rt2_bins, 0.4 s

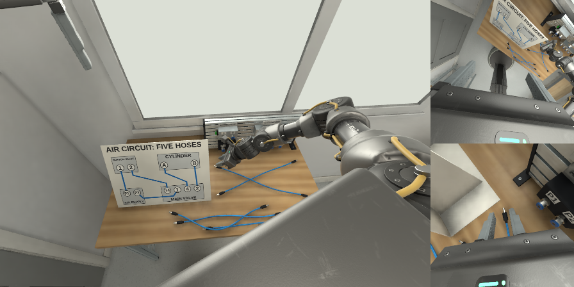R 539 -276 67, 44 40 -81, 67 -74 0, 30. L 450 82 678, 0 0 -100, 0 -100 0, 110. Base. Head -27 51. Camera 118 -35 808, 56 -29 -78, -46 -89 0

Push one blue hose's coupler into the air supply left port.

0 129 129 116 127 129 130 192 128 128 128 128 128 128 0 128 128 128 128 128
